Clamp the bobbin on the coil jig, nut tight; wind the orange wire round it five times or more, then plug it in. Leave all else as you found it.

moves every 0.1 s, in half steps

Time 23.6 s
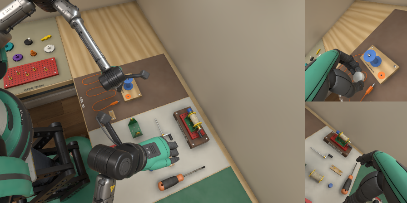C560 R511636291501600500589499546096t515488623i521606624m504606625r487607622l472604602e471625204 L480662368500600500523500403019t516470624i523436625m506435625r490457556l478458551e428585397

L525496561500464500500
L524498559501464499500
L524502557501466499500
L521504548501472499500
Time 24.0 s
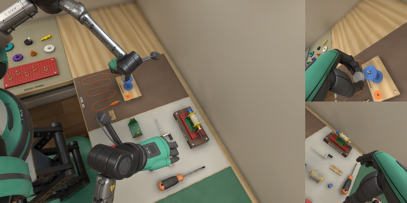C560 R511636291501600500589499546096t515488623i521606624m504606625r487607622l472604602e471625204 L485662381500600500547500412019t516470624i523436625m506435625r490457556l478458551e428588399

L516504536500478500500
L507502520500486500500
hold
L500498500
hold
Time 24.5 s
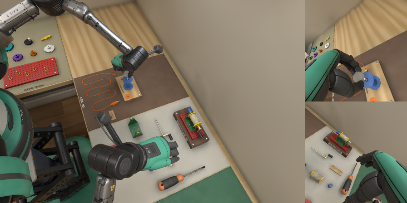C560 R511636291501600500589499546096t515488623i521606624m504606625r487607622l472604602e471625204 L486662385500600500555500416019t516470624i523436625m506435625r490457556l478458551e428590399

L500500500
L500506500
L500514503
L500516503
